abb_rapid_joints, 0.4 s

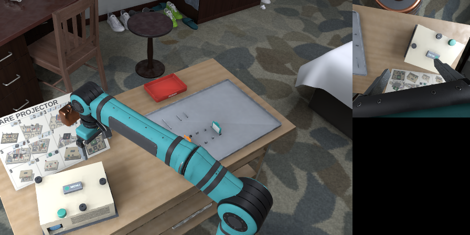R joints 0 -6 92 0 94 0, 594 2 291, 0 0 -100, 0 100 0, 110. Camera -11 498 1216, 35 -60 -72, -83 -55 6
MoveAbsJ [-0.2,-5.6,91.9,0.0,93.7,0.2], vmax, fine, tool0;
g_MoveTo 110.0;

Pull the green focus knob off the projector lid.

MoveAbsJ [-4.5,-5.6,94.0,0.0,91.5,11.0], vmax, fine, tool0;
g_MoveTo 74.2;
